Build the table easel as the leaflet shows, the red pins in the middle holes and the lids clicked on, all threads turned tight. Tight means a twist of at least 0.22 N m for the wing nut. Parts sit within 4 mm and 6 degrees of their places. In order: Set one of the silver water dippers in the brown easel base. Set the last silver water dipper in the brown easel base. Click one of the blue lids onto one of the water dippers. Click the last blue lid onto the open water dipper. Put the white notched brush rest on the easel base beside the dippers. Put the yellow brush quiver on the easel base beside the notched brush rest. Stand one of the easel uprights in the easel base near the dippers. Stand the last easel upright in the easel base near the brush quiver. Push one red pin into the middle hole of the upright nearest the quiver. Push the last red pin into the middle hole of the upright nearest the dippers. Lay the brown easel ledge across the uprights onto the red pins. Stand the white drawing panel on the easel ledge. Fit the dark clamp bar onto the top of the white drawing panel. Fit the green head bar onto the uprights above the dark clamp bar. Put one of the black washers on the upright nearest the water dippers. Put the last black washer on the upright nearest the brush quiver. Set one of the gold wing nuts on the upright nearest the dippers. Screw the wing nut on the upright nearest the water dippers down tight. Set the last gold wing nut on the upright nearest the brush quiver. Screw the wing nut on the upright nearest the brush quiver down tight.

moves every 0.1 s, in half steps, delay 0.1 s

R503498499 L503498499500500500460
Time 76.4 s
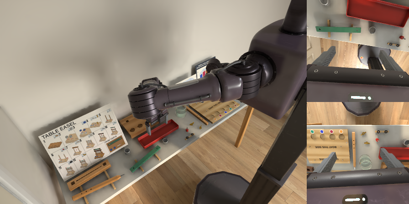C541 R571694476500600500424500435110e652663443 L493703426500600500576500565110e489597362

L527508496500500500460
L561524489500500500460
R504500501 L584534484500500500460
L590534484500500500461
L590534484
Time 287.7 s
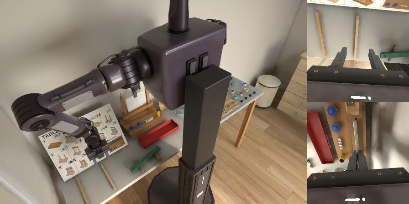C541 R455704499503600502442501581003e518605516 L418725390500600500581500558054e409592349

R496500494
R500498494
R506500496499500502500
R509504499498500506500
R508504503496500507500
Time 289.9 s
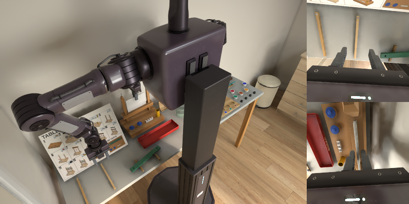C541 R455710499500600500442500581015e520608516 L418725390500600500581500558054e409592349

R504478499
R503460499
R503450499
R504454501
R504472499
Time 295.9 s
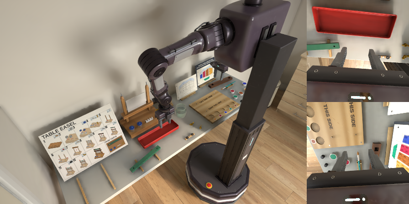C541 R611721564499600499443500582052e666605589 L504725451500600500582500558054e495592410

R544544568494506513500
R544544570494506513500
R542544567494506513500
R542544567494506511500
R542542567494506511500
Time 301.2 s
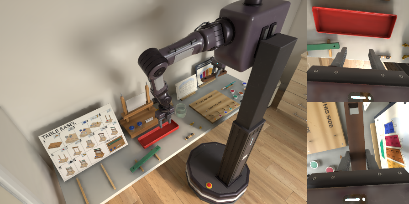C541 R605726582477597487452500588035e673605587 L504725451500600500582500558054e495592410

R443444457
R467466474
R490488492
hold
hold
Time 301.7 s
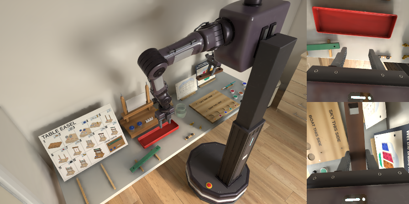C541 R597719576478597487452500588035e670603588 L503725451500600500582500558054e495592410

hold
hold
R503500499
hold
R503500499
hold
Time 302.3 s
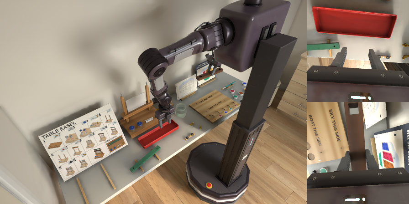C541 R597719576477597487452501588035e670603588 L503725451500600500582500558054e495592410

hold
B500501500
B500504500
B500511500
B500518500
B500526500
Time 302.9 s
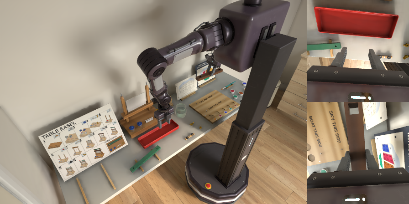C541 R594719574477596487452501588035e667603585 L501725449499600500582501558054e491592408

B500532501
B500539501
B501544500
B501548500
B500552501
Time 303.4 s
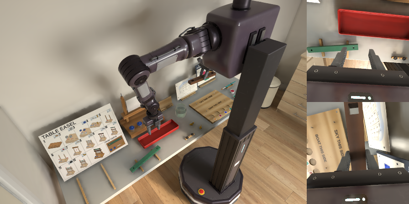C541 R578719562477597487452501588035e653603576 L484725438499600500582501558054e477592398

B500556501
B501558500
B501559500
B500559501
B500559501
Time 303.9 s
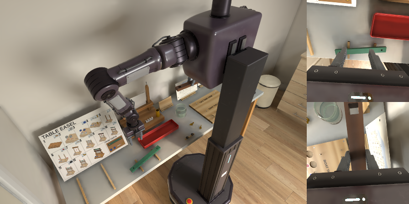C541 R551719544477597487452501588035e627603558 L458725419500600500581500558054e452592380

B500557500
B500555500
B500552501
B501548501
B501542500
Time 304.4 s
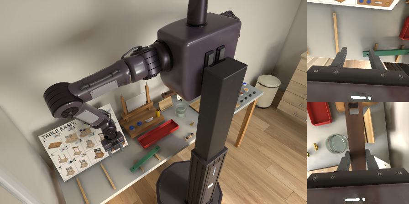C541 R524719524478597487452500587035e597603537 L431725399500600500581500558054e422592358

B500537500
B500531500
B500524500
B500516500
B500509500
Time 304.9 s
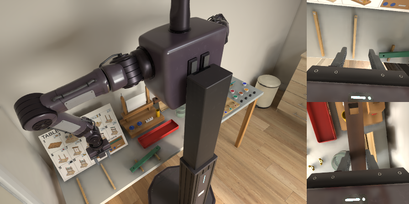C541 R511719515478597487452500587035e584603528 L418725390500600500581500558054e410592349

hold
hold
hold
hold
hold
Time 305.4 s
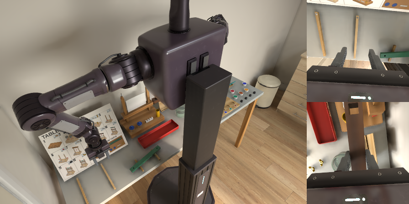C541 R511719516477597487452501588035e584603528 L418725390499600500581501558054e409592349

R514484458
R525468422500498500500
R509454418
R482444435500496500500 L504498499
R451440464500496500500
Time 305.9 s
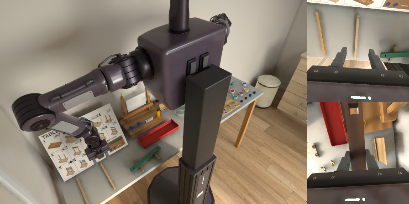C541 R511710499478597487450500587035e587601527 L418725390499600500581500558054e409592349

R427440490500496500500
R419440502500496500500
R419440502500496500500
R421438502500496500500e427472515
R423438501500496500500
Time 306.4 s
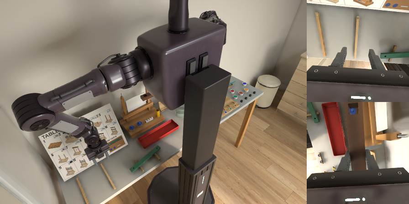C541 R489693499478597486447500585035e569597532 L417725390500600500581500558054e409592349

R423440503500496500500
R421440502499496502500
R420440504499496502500
R421446502500496500500
R422474499502496501500
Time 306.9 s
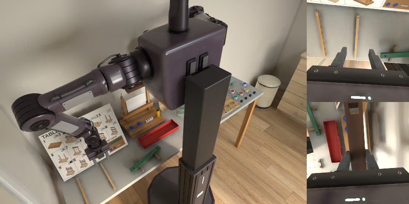C541 R467677500479597485444501583035e550590531 L418725390500600500581500558054e409592349

R430502495
R454518493499498502500
R479522495499498502500
R494514498
hold
